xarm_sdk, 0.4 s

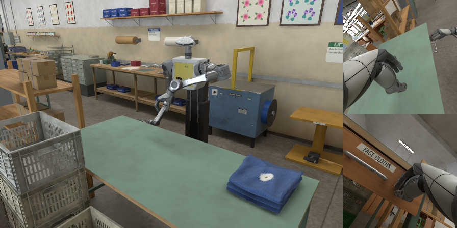R 476 -315 691, 91 0 -42, 42 0 91, 5, tips 17 41 134, 25 62 135, 6 61 135, -11 61 131. L 581 156 1010, 0 0 -100, -50 87 0, 42, tips 14 -22 134, 24 -79 135, 6 -80 135, -11 -80 131. Base. Camera 1885 1365 1600, -71 -62 -33, -65 76 -1
right.set_servo_cartesian([475.6, -314.5, 690.7, 115.0, -0.1, 90.0])
right.set_gripper_position(41)
right.move_thumb(16.9, 40.5, 134.3)
right.move_index(25.2, 62.4, 135.5)
right.move_middle(6.3, 61.1, 135.1)
right.move_ring(-11.1, 61.5, 131.1)
left.set_servo_cartesian([580.8, 155.6, 1010.1, -180.0, 0.3, -150.2])
left.set_gripper_position(342)
left.move_thumb(13.9, -21.7, 133.8)
left.move_index(24.4, -79.5, 135.3)
left.move_middle(6.4, -79.8, 135.3)
left.move_ring(-11.3, -80.2, 131.5)
base.move(0.0, 0.0, 0.0)

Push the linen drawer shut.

right.set_servo_cartesian([462.1, -312.8, 693.0, 115.0, 0.0, 90.0])
right.set_gripper_position(94)
right.move_thumb(17.1, 40.6, 134.3)
right.move_index(27.3, 74.2, 138.1)
right.move_middle(6.4, 60.4, 135.7)
right.move_ring(-11.1, 62.2, 131.1)
left.set_servo_cartesian([574.1, 157.9, 1010.3, -180.0, 0.2, -149.5])
left.set_gripper_position(341)
left.move_thumb(13.4, -21.0, 133.8)
left.move_index(24.3, -80.0, 135.3)
left.move_middle(6.4, -79.8, 135.4)
left.move_ring(-11.3, -80.4, 131.5)
